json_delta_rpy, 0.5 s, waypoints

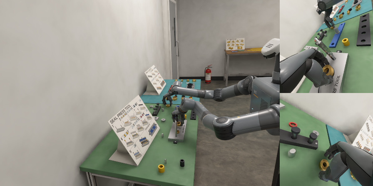R 655 -587 28, -1 0 -100, 77 -63 -1, 51, tips 16 13 123, 27 81 124, 6 81 124, -13 40 66. L 567 -201 42, -1 -2 -100, -64 77 -1, 35, tips 17 -21 124, 26 -72 124, 6 -72 124, -14 -43 56. Base. Camera 604 1029 721, 18 -93 -33, -98 -15 -10

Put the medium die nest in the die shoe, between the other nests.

{"right": {"position": {"x": -1.3, "y": -0.2, "z": -13.1}, "rotation": {"roll": 0.0, "pitch": -0.2, "yaw": 0.0}, "thumb": {"thumb_x": 0.0, "thumb_y": -0.2, "thumb_z": 0.0}, "index": {"index_x": 0.3, "index_y": 0.1, "index_z": 0.0}, "ring": {"ring_x": 0.0, "ring_y": -0.1, "ring_z": 0.1}}, "left": {"position": {"x": -0.1, "y": -0.5, "z": -3.3}, "rotation": {"roll": 0.0, "pitch": -0.1, "yaw": 0.0}, "grip": 0.20, "thumb": {"thumb_x": 0.0, "thumb_y": -12.0, "thumb_z": -2.0}, "index": {"index_x": 0.0, "index_y": 6.0, "index_z": -1.0}, "middle": {"middle_x": 0.0, "middle_y": 5.4, "middle_z": -1.6}, "ring": {"ring_x": 0.2, "ring_y": 0.6, "ring_z": 0.3}}}
